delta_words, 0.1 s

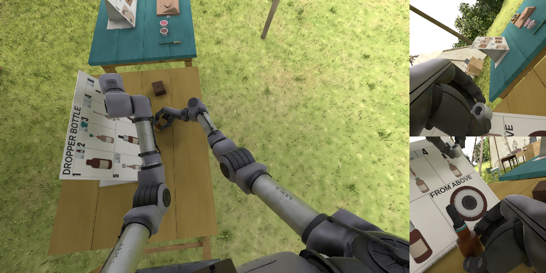R -228 708 341, -72 49 -49, -63 -14 77, 25, tips 15 24 125, 22 66 126, 5 63 125, -12 43 56, -28 40 51. L -370 550 428, -48 82 30, 17 42 -89, 20, tips 15 -28 124, 22 -64 125, 5 -63 125, -12 -41 60, -27 -38 54. Base. Camera 747, 0 93 36, 100 0 0

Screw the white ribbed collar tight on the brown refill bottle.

R right 1 down 3 near 2 tipaway 0 close 15t501531489i498478491m500490496r500500500l500500500 L right 22 down 7 near 5 tipnear 5 cw 7 tipright 5 close 15t501494498i500503499m500503499r500500500l500500500 B500500500
